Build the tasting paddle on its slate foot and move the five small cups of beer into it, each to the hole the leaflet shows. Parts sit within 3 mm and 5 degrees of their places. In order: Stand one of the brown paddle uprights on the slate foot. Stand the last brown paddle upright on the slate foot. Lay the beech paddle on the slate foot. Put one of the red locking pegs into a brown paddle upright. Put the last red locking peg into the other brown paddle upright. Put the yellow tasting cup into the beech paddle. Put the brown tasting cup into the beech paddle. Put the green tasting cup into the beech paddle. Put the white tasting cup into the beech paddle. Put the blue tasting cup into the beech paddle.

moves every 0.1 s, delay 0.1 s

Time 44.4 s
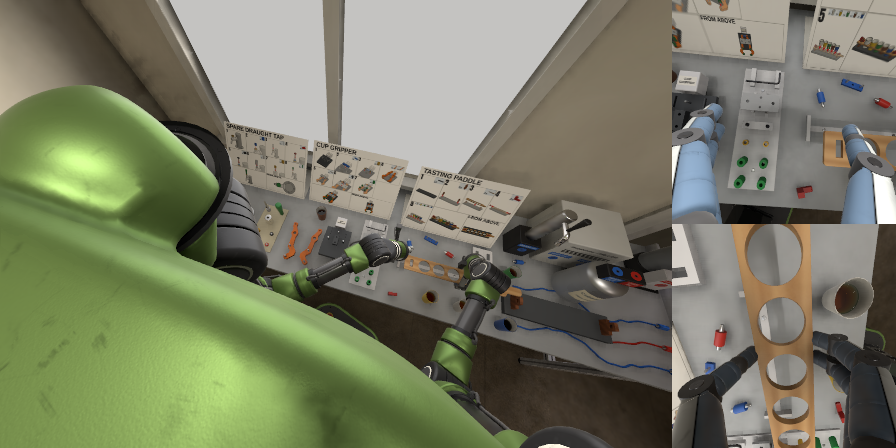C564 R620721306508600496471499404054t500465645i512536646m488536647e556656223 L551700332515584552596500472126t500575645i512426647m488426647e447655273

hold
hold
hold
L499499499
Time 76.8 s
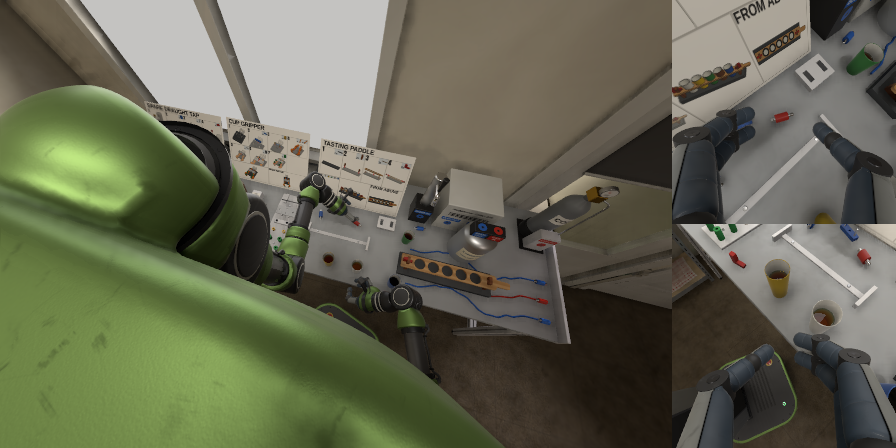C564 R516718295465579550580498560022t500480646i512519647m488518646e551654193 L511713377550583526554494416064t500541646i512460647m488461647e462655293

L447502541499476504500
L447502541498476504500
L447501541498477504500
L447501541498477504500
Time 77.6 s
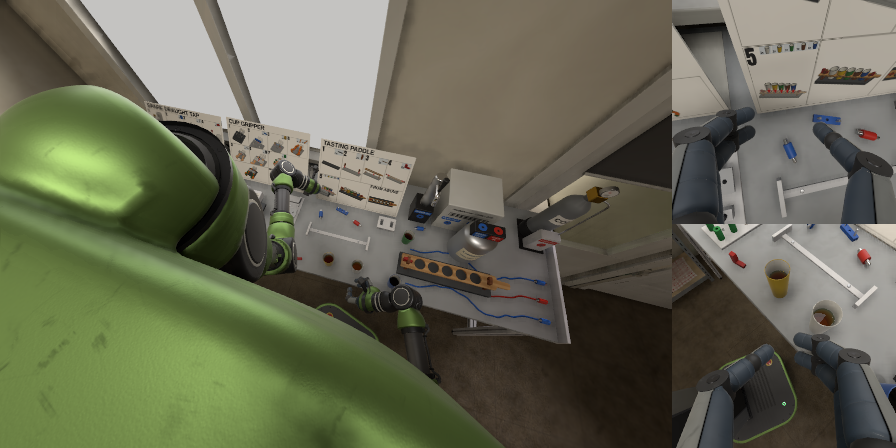C564 R516718295465579550580498560022t500480646i512519647m488518646e551654193 L475715406523588542590497456064t500541646i512460647m488461647e456652306

L465501527499484504500
L475500519500488503500
L485499511500493502500
hold
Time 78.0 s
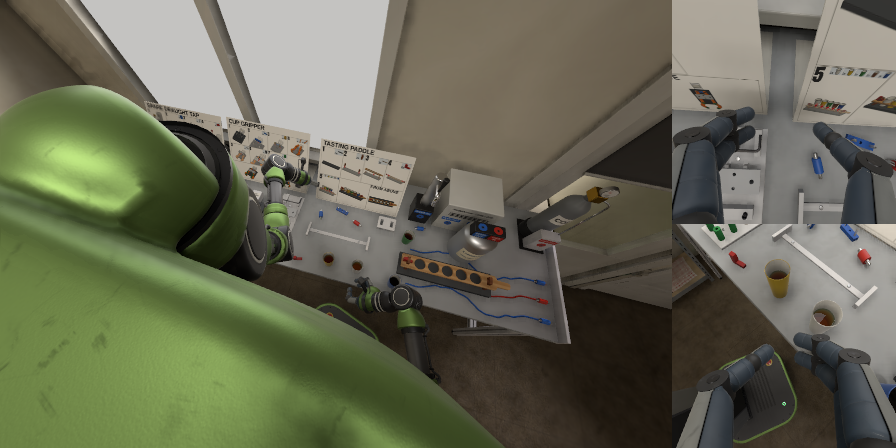C564 R516718295465579550580498560022t500480646i512519647m488518646e551654193 L464716415513589544596500473064t500541646i512460647m488461647e454650311

hold
hold
hold
hold
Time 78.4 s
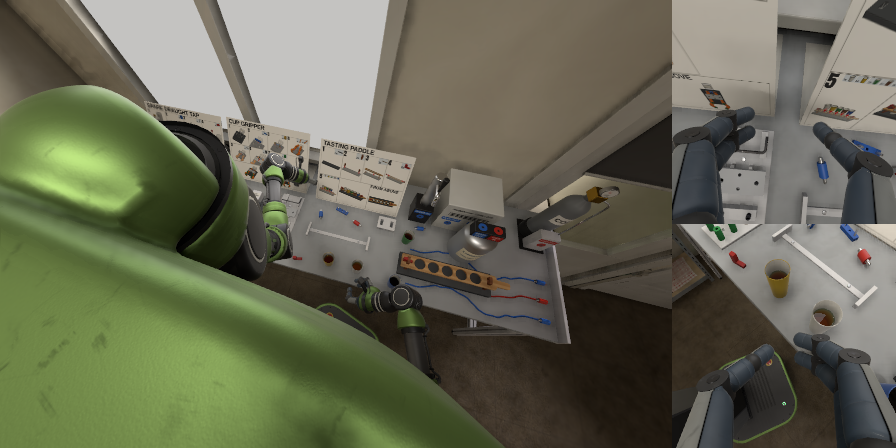C564 R516718295465579550580498560022t500480646i512519647m488518646e551654193 L462716416511589544597500475064t500541646i512460647m488461647e454650312

hold
hold
L501498498
hold
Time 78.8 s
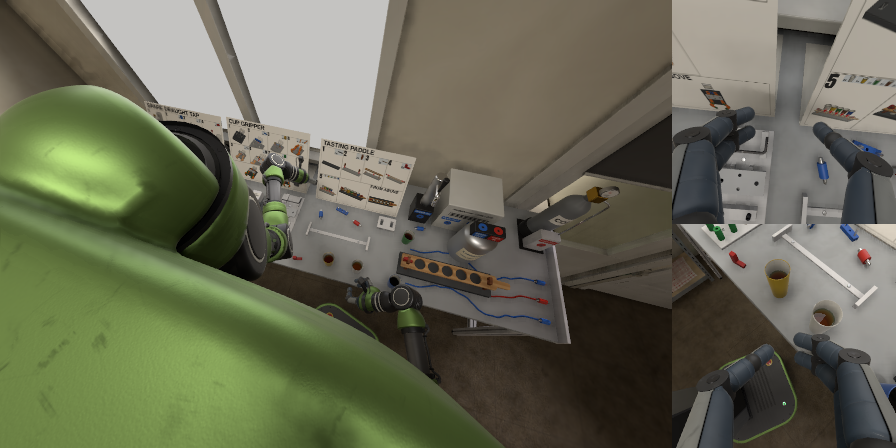C564 R516718295465579550580498560022t500480646i512519647m488518646e551654193 L463716416511589544597500474064t500541646i512460647m488461647e454650312

hold
hold
L501499499 B500501501
B503507510
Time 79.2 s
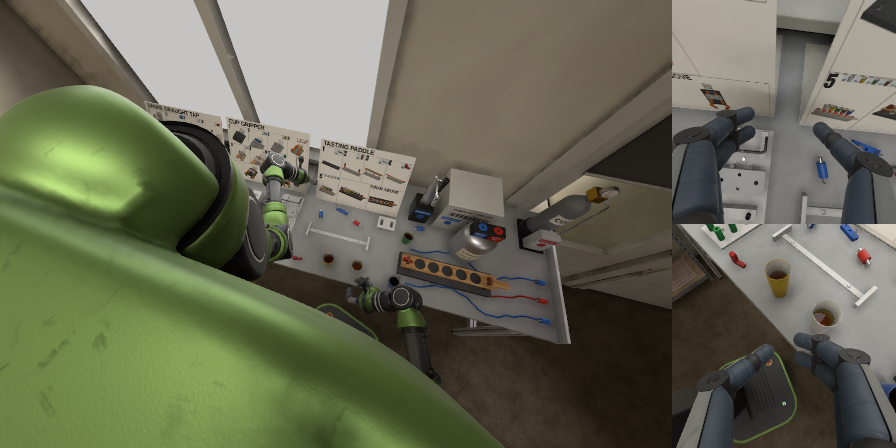C564 R516718295465579550580498560022t500480646i512519647m488518646e551654193 L463715416511589544597500474064t500541646i512460647m488461647e454650312

B507519525
B510533542
B513544555
B515550562
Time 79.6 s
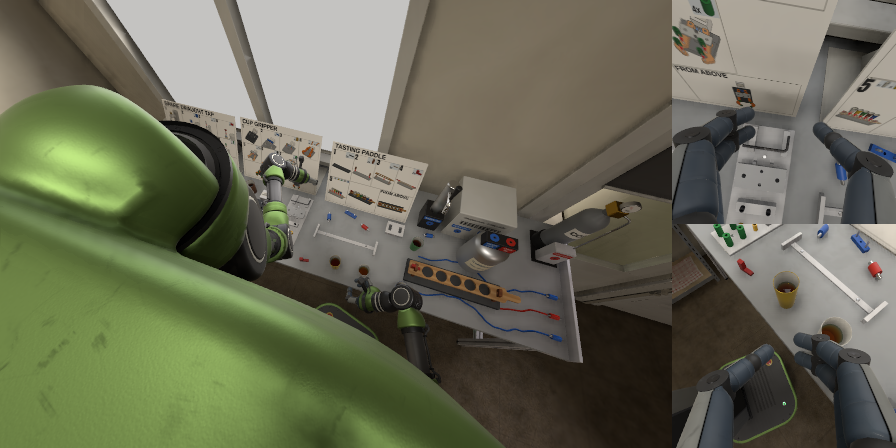C563 R515718296464578551580498560022t500480646i512519647m488518646e548654200 L461714417511589545597501475064t500541646i512460647m488461647e448650316

B516551564
B514548561
B512540552
B509529538
